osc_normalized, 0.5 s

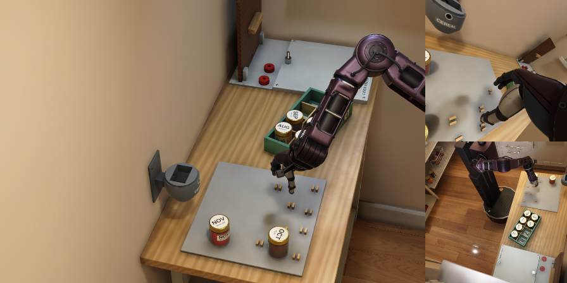R 502 -45 150, 0 0 -100, 78 -63 0, 63, tips 12 2 105, 20 77 105, 5 77 105, -8 34 55, -18 33 50. Base. Camera 37 1151 1417, 37 -66 -66, -89 -45 -4

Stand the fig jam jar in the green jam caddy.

[-0.193, 0.614, -0.076, -0.002, 0.002, 0.075, -0.56, 0.000, 0.000, 0.000, 0.000, 0.000, 0.000, 0.000, 0.000, 0.000, 0.000, 0.000, 0.000, 0.000, 0.000, 0.000, 0.000, 0.000, 0.000]
